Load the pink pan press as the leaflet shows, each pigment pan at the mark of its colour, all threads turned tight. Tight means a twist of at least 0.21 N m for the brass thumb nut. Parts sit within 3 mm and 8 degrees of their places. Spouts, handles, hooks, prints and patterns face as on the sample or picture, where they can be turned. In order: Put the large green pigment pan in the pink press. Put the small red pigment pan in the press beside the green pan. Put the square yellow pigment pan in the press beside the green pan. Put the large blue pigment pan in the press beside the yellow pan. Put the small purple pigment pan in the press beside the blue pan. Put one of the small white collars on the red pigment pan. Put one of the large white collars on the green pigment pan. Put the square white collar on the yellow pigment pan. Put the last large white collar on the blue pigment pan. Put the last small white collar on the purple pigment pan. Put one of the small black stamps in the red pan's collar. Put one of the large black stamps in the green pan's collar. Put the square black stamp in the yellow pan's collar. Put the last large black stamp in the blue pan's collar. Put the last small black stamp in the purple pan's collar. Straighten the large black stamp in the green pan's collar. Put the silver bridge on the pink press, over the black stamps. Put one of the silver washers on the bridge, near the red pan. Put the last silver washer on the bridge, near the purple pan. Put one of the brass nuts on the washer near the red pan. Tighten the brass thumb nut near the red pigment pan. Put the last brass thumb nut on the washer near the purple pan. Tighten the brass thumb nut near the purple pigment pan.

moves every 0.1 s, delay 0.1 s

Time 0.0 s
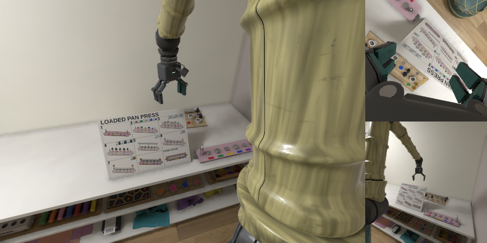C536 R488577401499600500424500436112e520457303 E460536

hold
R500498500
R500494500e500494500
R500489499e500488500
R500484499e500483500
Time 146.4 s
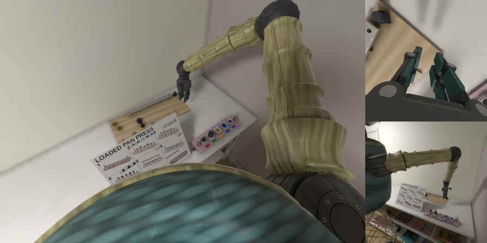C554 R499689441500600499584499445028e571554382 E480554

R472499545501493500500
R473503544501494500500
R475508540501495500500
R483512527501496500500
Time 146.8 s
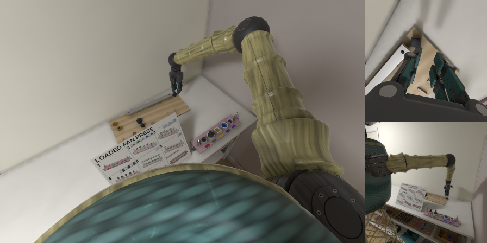C554 R487690460500600498588499453028e555568385 E480554

R491513514502498500500
hold
R500502501
hold
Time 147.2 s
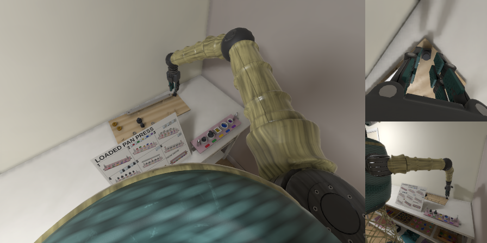C554 R485694464500600500589500455028e551572385 E480554

hold
R500504499
R500509499
R500514500
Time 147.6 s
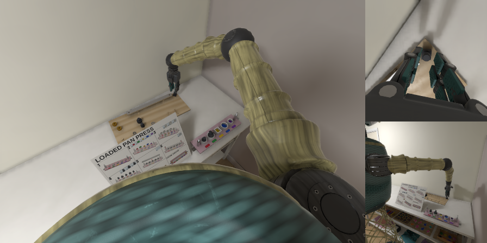C554 R485696463500600500589500455028e550574385 E480554

R500514500e500515500
R500511500e500512500
R501508499
hold
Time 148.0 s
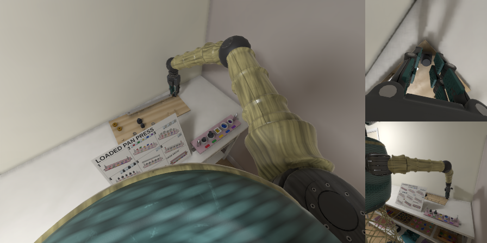C554 R485702463500600500589500455028e550579385 E480554

hold
R499499500
R500500500500500500481
hold
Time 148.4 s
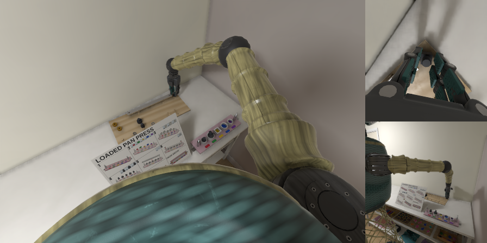C554 R485702464500600500589500455026e550579385 E480554

hold
hold
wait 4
R500499499
hold
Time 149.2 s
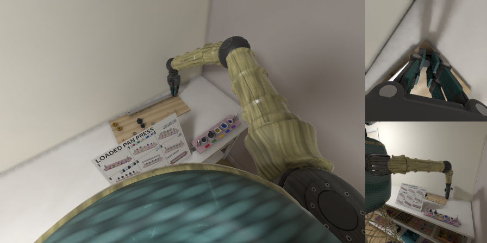C554 R485702463500600500589500455014e550579385 E480554

hold
hold
R504492495500501500500
R509485488500502500500
R519482477500505500500
